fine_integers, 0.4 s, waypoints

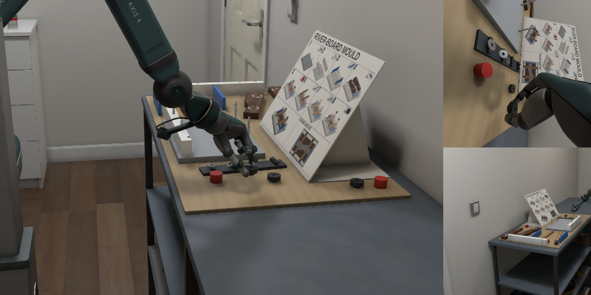R 117 -555 933, -41 -42 -81, 71 -70 0, 13, tips 15 27 124, 15 65 126, 7 44 63. Base. Camera -1050 -241 1405, 92 -20 -34, -21 -98 2
11705,-55532,93277,25613,10710,-8323,1251,1477,2703,12438,1536,6513,12562,688,4395,6301,0,0,0

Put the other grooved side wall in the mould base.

9033,-53710,91725,25944,10256,-8489,0,1530,3590,12241,1648,5655,12359,685,4398,6291,-40,0,3
